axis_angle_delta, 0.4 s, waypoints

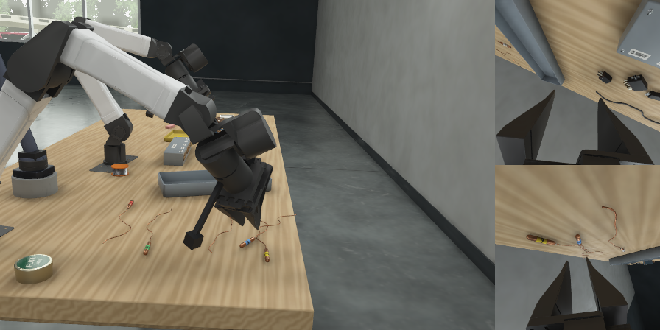R 555 -164 49, 30 68 -67, -93 37 -5, 30. L 310 320 121, 63 -14 -76, -13 95 -29, 75. Camera 684 -945 377, -17 95 -26, 98 18 4

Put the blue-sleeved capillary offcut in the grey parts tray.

right position: -0.6 0.7 -3.6; rotation: 0.29 0.95 -0.08 3.1
